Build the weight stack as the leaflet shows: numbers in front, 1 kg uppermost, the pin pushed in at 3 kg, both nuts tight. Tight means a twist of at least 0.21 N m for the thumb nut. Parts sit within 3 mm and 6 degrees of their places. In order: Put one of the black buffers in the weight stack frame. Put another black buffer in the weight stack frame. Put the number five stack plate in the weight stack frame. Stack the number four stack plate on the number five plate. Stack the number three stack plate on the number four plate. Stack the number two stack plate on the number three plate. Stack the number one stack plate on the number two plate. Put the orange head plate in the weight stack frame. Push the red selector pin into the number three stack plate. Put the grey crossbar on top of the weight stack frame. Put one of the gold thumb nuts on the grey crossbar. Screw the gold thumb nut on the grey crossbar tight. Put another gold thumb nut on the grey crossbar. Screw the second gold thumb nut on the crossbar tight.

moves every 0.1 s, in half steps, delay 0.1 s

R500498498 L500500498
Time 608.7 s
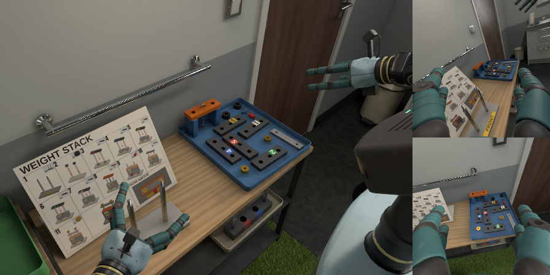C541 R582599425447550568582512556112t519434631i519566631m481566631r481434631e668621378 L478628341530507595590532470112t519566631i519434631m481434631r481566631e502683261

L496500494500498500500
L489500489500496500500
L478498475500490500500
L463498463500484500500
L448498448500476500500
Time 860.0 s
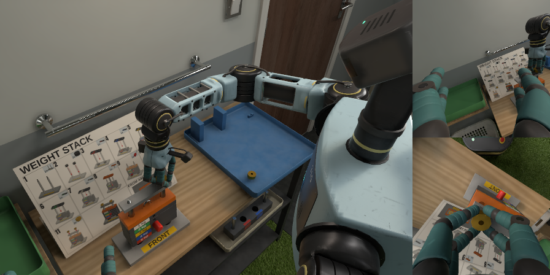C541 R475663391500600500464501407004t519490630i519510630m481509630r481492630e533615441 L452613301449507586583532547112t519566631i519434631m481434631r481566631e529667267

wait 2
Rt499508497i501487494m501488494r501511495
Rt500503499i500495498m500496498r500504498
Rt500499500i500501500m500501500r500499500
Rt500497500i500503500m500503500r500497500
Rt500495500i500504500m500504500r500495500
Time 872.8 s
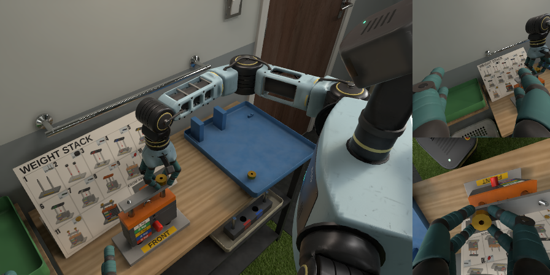C541 R475663391500600500411500455017t519484631i519517631m481517631r481484632e532609442 L452613301449507586583532547112t519566631i519434631m481434631r481566631e529667267

R502498502500510500500t500506500i500495500m500495500r500506500
R502498500500514500500t500501500i500499500m500495500r500506500
R502498500500542500500t500503499i500497499m500498499r500503499
R502500500500576502500t500508496i500490496m500491496r500510495
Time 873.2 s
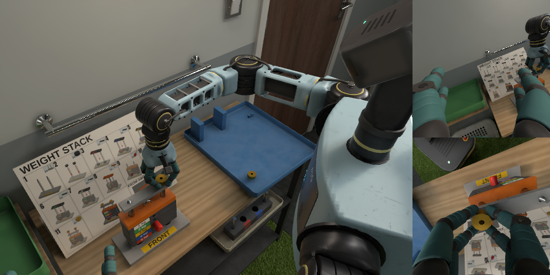C541 R475663391501600500408501461010t519488632i519514632m481513632r481488632e532609442 L452613301449507586582532547112t519566631i519434631m481434631r481566631e529667267

R502500502500610502500t500512494i500485493m500485493r500515492
R502498502500630502500t500512495i500484493m500484493r500516492
R502498502500640500500t499512495i500483492m500483492r500517492
R502498502500644500500t499513494i500481491m500483491r500517491
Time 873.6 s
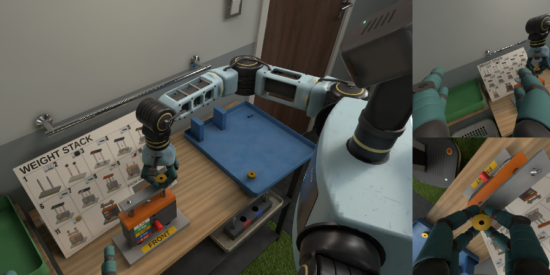C541 R475663391500600500401500514006t519490631i519512631m481511630r481491631e532610442 L452613301449507586583532547112t519566631i519434631m481434631r481566631e529667267

R502496502500646500500r500518491
R502496502500646502500
R502496502500646502500
R502496502500644502500
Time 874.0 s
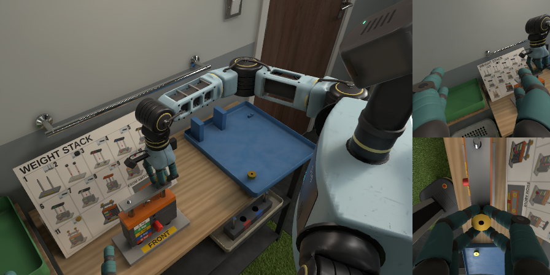C541 R475663391501600500446500584004t520491630i519511630m481510630r481492630e532610442 L452613301449507586583532547112t519566631i519434631m481434631r481566631e529667267

R502496502500644500500
R502496502500646500500
R502496502500646500500
R502496502500646500500
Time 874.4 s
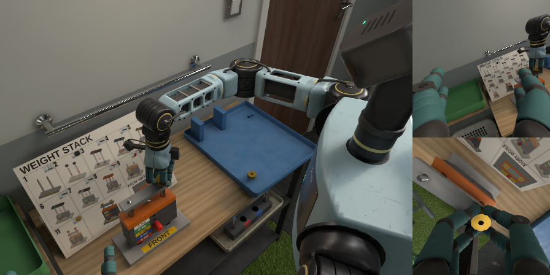C541 R475663391500600500528500596002t520492630i519511630m481509630r481492630e533611442 L452613301449507586583532547112t519566631i519434631m481434631r481566631e529667267

R502496502500644500500
R502496502500646500500
R502496502502646500500
R502496502502646500500
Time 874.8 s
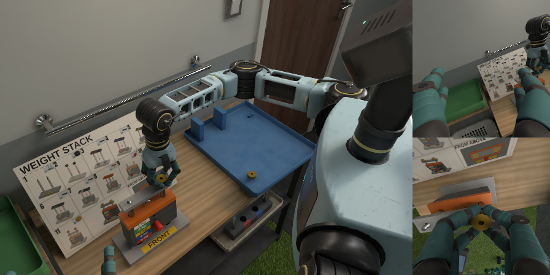C541 R475664391500600500591500542002t520492630i519511630m481509630r481492630e533613442 L452613301449507586583532547112t519566631i519434631m481434631r481566631e529667267

R502496502500644500500
R502496502500642500500e500496500
R504496504500634500500
R504496504500616500500
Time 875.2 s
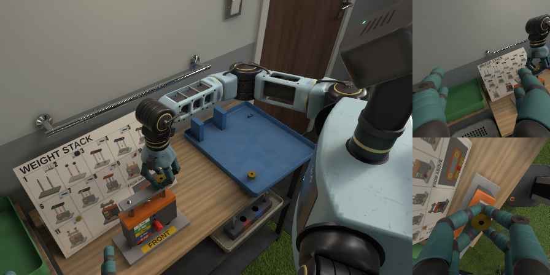C541 R475664391500600500591500459002t520493630i519511630m481509629r481493630e533614441 L452613301449507586583532547112t519566631i519434631m481434631r481566631e529667267

R504496502500578500500
R504496502500540500500
hold
hold
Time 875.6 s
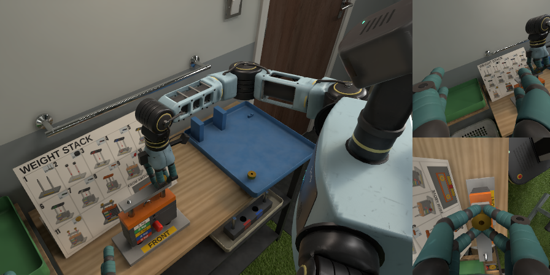C541 R475664391500600500558500418002t520493630i519511630m481508629r481494630e533613441 L452613301449507586583532547112t519566631i519434631m481434631r481566631e529667267

hold
R504496502500526500500
R504496502500546500500
R504496502500546500500
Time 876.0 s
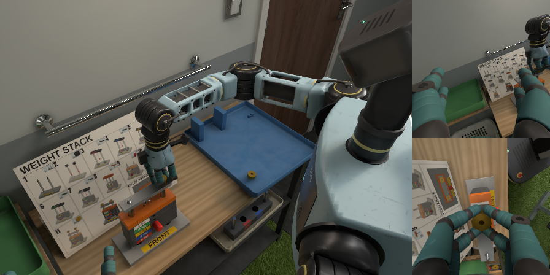C541 R475664391500600500554500416002t520493630i519511630m481508629r481494630e533613441 L452613301449507586583532547112t519566631i519434631m481434631r481566631e529667267

hold
hold
hold
hold
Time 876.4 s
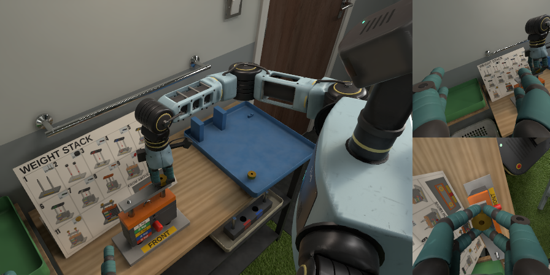C541 R475664391501600500537500407002t520492630i519510630m481508629r481495630e532614441 L452613301449507586583532547112t519566631i519434631m481434631r481566631e529667267

R506494502500514502500
R506494502500524502500
R504496502500522500500
hold
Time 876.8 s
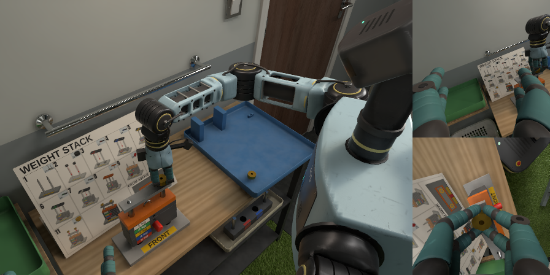C541 R475664391500600500530500405002t520492630i519510630m481509629r481495629e533614441 L452613301449507586583532547112t519566631i519434631m481434631r481566631e529667267

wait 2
Rt499510495m500485493r500513492
Rt499505498i500489495m500491496r500507496
Rt499496500i500501499m500502500r500495500
Rt499490501i500508501m500510502r500486502
Rt499489501i500510501m500511502r500485502
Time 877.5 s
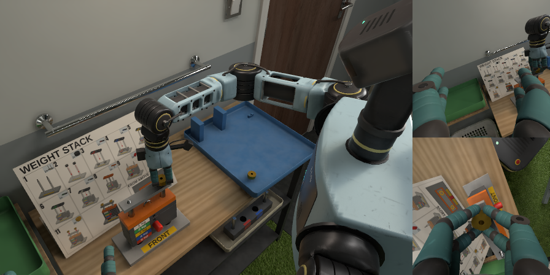C541 R475664391501600500527500404004t520490630i519511630m481509629r481494630e532614441 L452613301449507586583532547112t519566631i519434631m481434631r481566631e529667267

R504496502t499490501i500510501m500511502r500487501
Rt499496500i500505500r500494500
Rt499500500i500501500m500502500r500499500
Rt500501500m500499500
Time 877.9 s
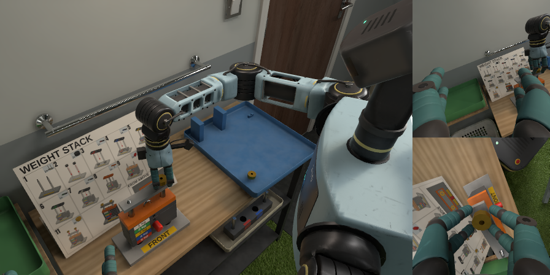C541 R475663391501600500527500404026t518479631i519521631m481520631r481479631e533614441 L452613301449507586583532547112t519566631i519434631m481434631r481566631e529667267

Ri500499500
hold
Rt500501500
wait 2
R504480502
R506462504500498504500
R523450514501486514500
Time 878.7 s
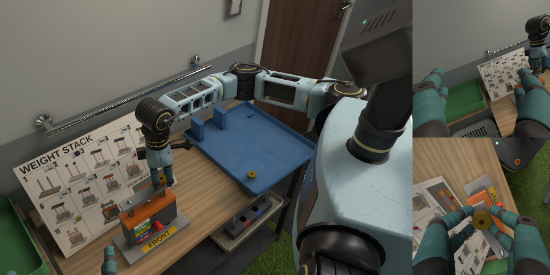C541 R475663391501600500527500404023t518481631i519520631m481520631r481480631e532613441 L452613301449507586583532547112t519566631i519434631m481434631r481566631e529667267

R546454527502468524500
R565478543504448530500
R574508557508434531500
R573536563514426525500
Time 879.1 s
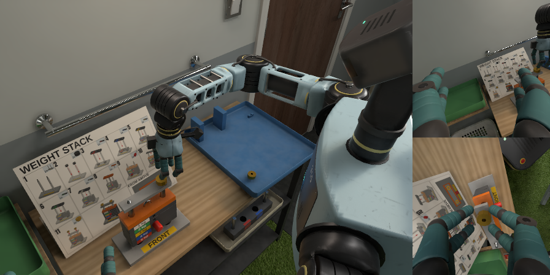C541 R480655395489599501540505409023t518481631i519520631m481520631r481480631e539611450 L452613301449507586583532547112t519566631i519434631m481434631r481566631e529667267

R567556563519420517500
R559566562525420508500
R555572562526418504500
R557576562526420500500
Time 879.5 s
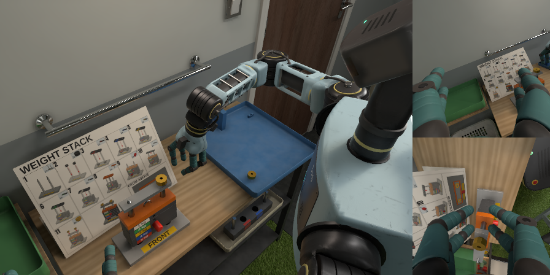C541 R491663406476597502575520437023t518481631i519520631m481520631r481480631e556613461 L453613301449507586583532547112t519566631i519434631m481434631r481566631e529667267

R561576564526420496500
R571576565526420494500
R581574566523422490500
R595570563519426487500
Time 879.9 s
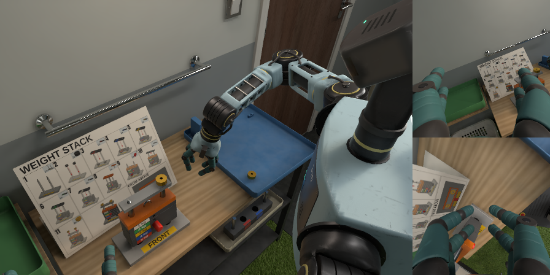C541 R501676417475597504595526482023t518481631i519520631m481520631r481480631e570615467 L452613301449507586583532547112t519566631i519434631m481434631r481566631e529667267

R607562561515434483500
R614554556509442479500
R618548554504448478500
R618546550502450478500
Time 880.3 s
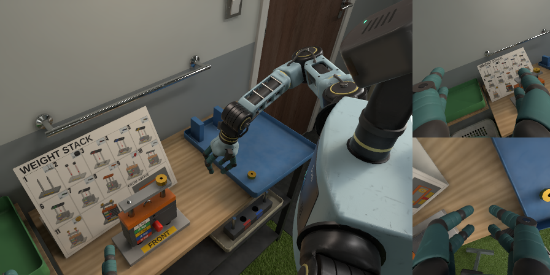C541 R518688428481598505596517524023t518481631i519520631m481520631r481480631e588614469 L452613302449507586583532547112t519566631i519434631m481434631r481566631e529667267

R618544550500452478500
R612542546501454480500
R601536543499458480500
R579528533499468486500
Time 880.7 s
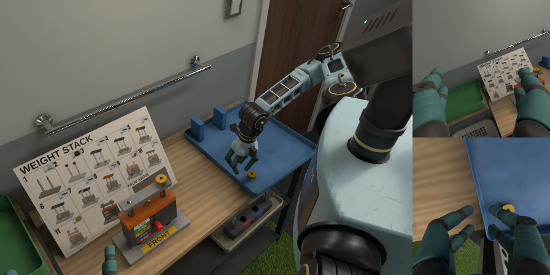C541 R538696436493600501586506550023t518481631i519520631m481520631r481480631e604609468 L453613302449507586583532547112t519566631i519434631m481434631r481566631e529667267

R556520522499478488500
R531510512500488494500
R514504505
hold
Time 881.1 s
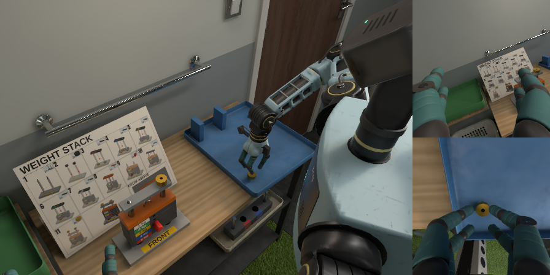C541 R549700441500600500577500563023t518481631i519520631m481520631r481480631e611607466 L453613302449507586583532547112t519566631i519434631m481434631r481566631e529667267

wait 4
R500500498
hold
R500500498
hold
hold
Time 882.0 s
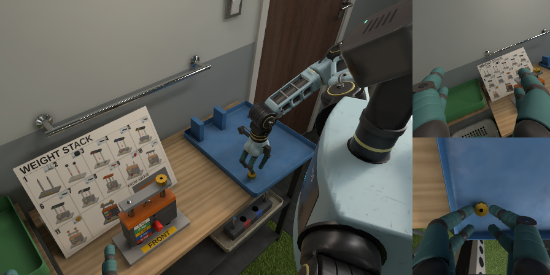C541 R549700441500600500577500564023t518481631i519520631m481520631r481480631e611607466 L452613302449507586582532547112t519566631i519434631m481434631r481566631e529667267

R502514498
R502530498
R502546498
R500550498
R500544500
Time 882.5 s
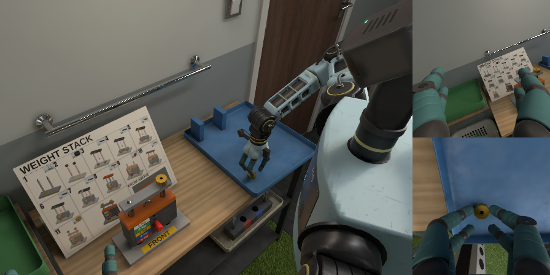C541 R549704441500600500577500564023t518481631i519520631m481520631r481480631e608608466 L452613302449507586583532547112t519566631i519434631m481434631r481566631e529667267

R502534500
hold
R502508498
hold
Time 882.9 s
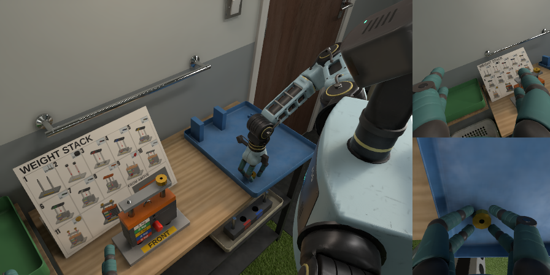C541 R549711441500600500577500564023t518481631i519520631m481520631r481480631e605611467 L452613302449507586583532547112t519566631i519434631m481434631r481566631e529667267

hold
hold
Rt500505500i500495500m500494500r500506500
hold
Rt500505500i500495500m500494500r500506500
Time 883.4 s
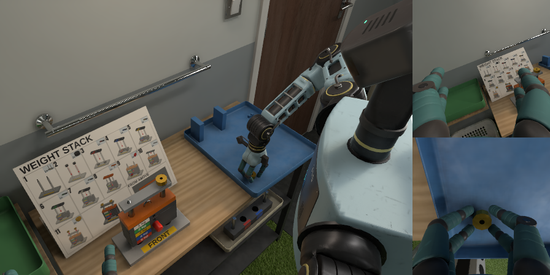C541 R549711441500600500577500564021t518482631i519519631m481519631r481481631e605611467 L452613302449507586582532547112t519566631i519434631m481434631r481566631e529667267

Rt500505500i500495500m500494500r500506500
Rt500505500i500495500m500494500r500506500
Rt501500500i500495500m500499499r500503500
Rt500503499i500496499m500494498r500505498
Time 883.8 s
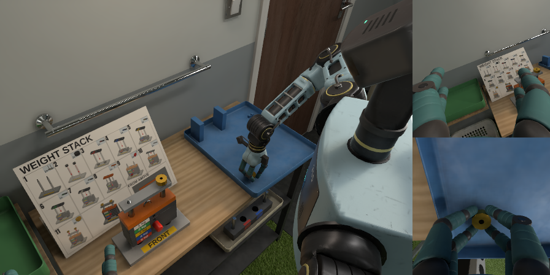C541 R549711441500600500577500564010t518488631i519514631m481513632r481487632e605611467 L452613302449507586582532547112t519566631i519434631m481434631r481566631e529667267

Rt500508496i500489495m500486494r500512494
Rt500513494i500483491m500479490r500519490
Rt500513494i500482490m500479489r500519490
R502496500m500482490
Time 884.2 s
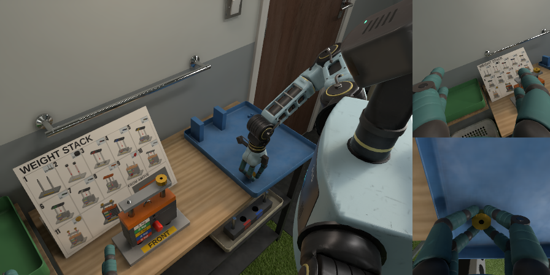C541 R549711441500600500577500564004t519490630i519510630m481510631r481490630e605611467 L452613302449507586582532547112t519566631i519434631m481434631r481566631e529667267

R502482500t499508496i500484492
R502462500i500485493m500484493
R502438498
R502424498
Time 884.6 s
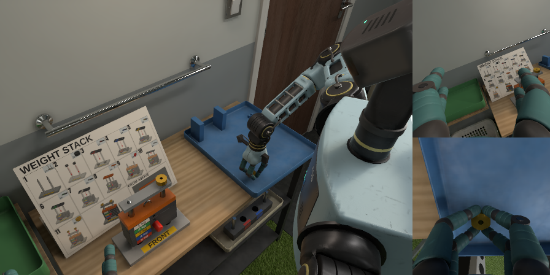C541 R549709441500600500577500564001t520492629i519509629m481507629r481490630e606610467 L452613302449507586582532547112t519566631i519434631m481434631r481566631e529667267

R500426498
R500442498
R500466500
hold
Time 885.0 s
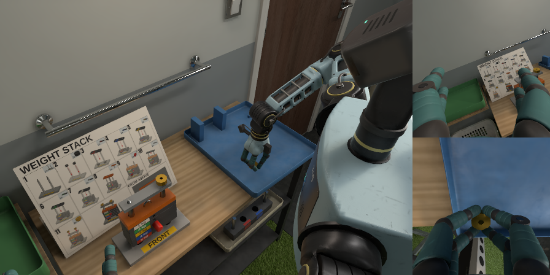C541 R549697441500600500577500564001t520493629i519509629m481508630r481490630e612605465 L453613302449507586582532547112t519566631i519434631m481434631r481566631e529667267

R502496500
hold
R502498498
hold
R496494494500494500500
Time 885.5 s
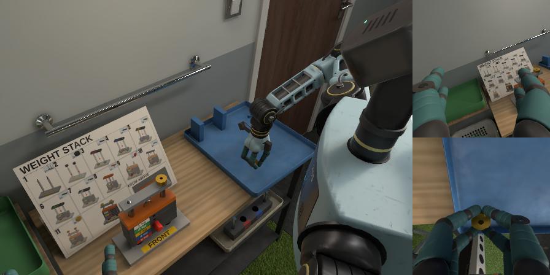C541 R549695441500600500577500564001t520493629i519509629m481508630r481490630e613605465 L453613302449507586582532547112t519566631i519434631m481434631r481566631e529667267

R487488489500486500500
R470474478500474500500
R452462467500460500500
R435448455500446500500
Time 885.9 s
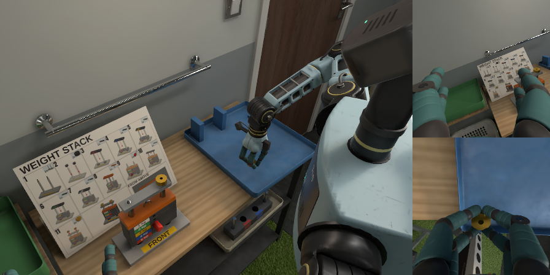C541 R546693439500600500571500571001t520493629i519509629m481508630r481490630e611606466 L453613302449507586582532547112t519566631i519434631m481434631r481566631e529667267

R420438446500432500500
R409430438500424500500e393518520
R407428436500422500500
R405426437500420500500
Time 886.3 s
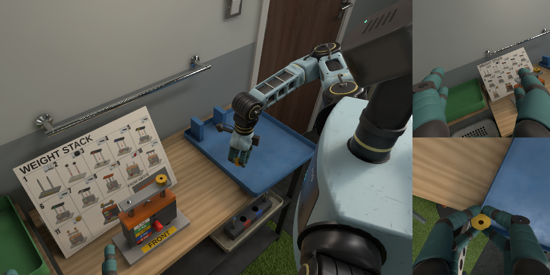C541 R532682430501600500538500593001t520493629i519509629m481508630r481490630e598610469 L452613302449507586582532547112t519566631i519434631m481434631r481566631e529667267

R407428434500420502500
R407426434500420502500
R407426434500422502500
R405426435498422500500
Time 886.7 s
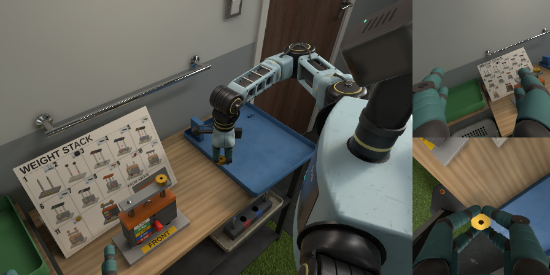C541 R516670419500600501491499600001t520492629i519509629m481508630r481490630e576610469 L452613302449507585582532547112t519566631i519434631m481434631r481566631e529667267

R405428435498420500500e385476460
R405432435498420500500
R405438435500418502500
R405448435500418502500
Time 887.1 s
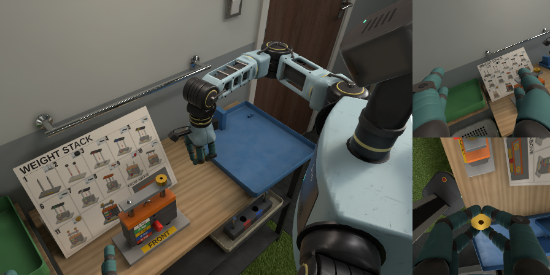C541 R499658408501600500447501585001t520493629i519509629m481508630r481490630e556607462 L452613302449507585582532547112t519566631i519434631m481434631r481566631e529667267

R403458435500418502500
R403470435500418502500
R403480435498418502500
R403492435498416502500
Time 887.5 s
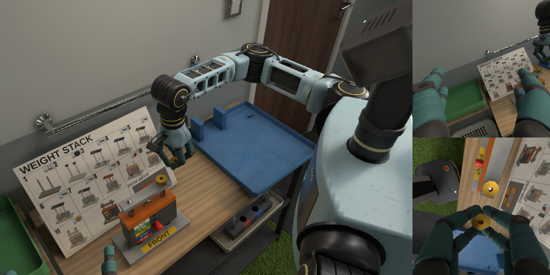C541 R482651396502600501413501549001t520492629i519509629m481508630r481490630e539604450 L452613301449507585582532547112t519566631i519434631m481434631r481566631e529667267

R403500435498416504500
R409508438500422504500
R418518446500430504500
R437526458500446504500
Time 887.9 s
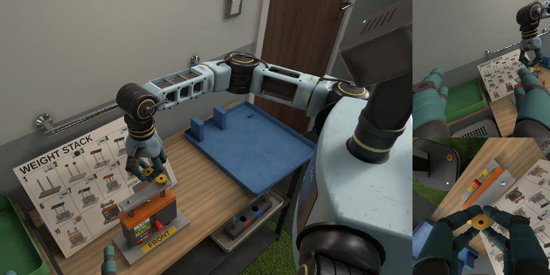C541 R466651385502600500400502503001t520492629i519509629m481508630r481490630e527603433 L452613301449507585582532547112t519566631i519434631m481434631r481566631e529667267

R458532475500464504500
R479528489500480504500
R492518499
hold
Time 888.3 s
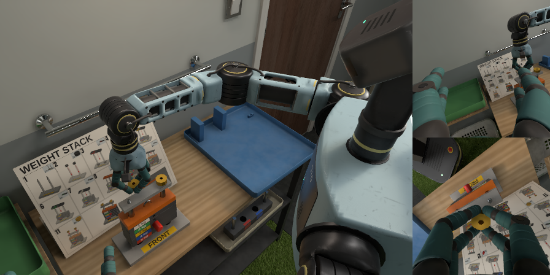C541 R458656380501600501402501482001t520492629i519509629m481508630r481490630e522604422 L452613301449507586582532547112t519566631i519434631m481434631r481566631e529667267

hold
R502500502
hold
R502500500
R497502490
R490504479
